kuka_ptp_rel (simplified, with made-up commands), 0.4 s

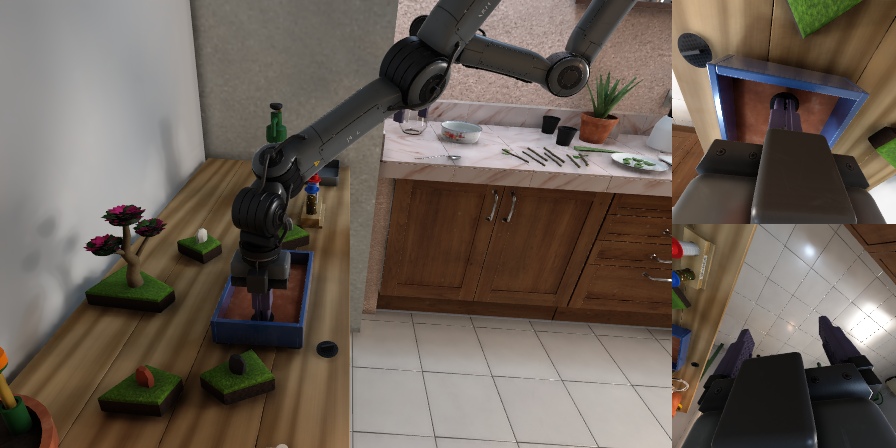R joints 10 -8 -41 94 3 -107 39, 390 51 1126, 0 0 -100, 0 -100 0, 94. L joints 21 16 84 44 37 -56 21, 209 650 881, 0 0 -100, 69 73 0, 3. Torso joints 741. Base. Camera -296 966 1397, 63 -61 -48, -67 -74 6

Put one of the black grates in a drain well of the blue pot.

L: PTP_REL {A1 -0.04, A2 1.58, A3 0.94, A4 -4.12, A5 -2.16, A6 2.43, A7 1.73}
L: GRIP(0.0)
